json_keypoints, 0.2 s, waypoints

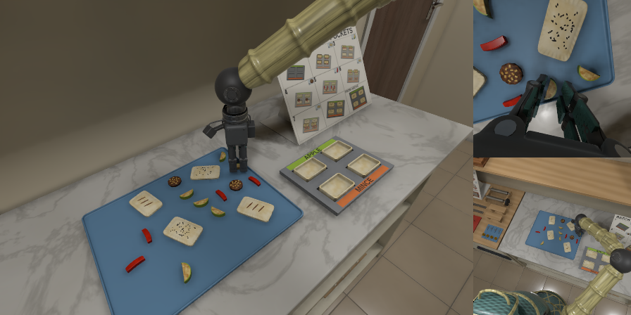R 783 -114 28, 1 1 -100, 84 -54 0, 30. Base. Camera 333 173 499, 64 -41 -65, -57 -82 -6
{"arm": {"points": [782.5, -114.6, 147.9, 762.5, -100.4, 27.8, 804.1, -127.3, 27.9]}, "base": [0.0, 0.0, 0.000]}

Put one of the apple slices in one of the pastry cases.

{"arm": {"points": [782.7, -114.5, 147.6, 769.0, -104.6, 27.5, 798.0, -123.3, 27.6]}}
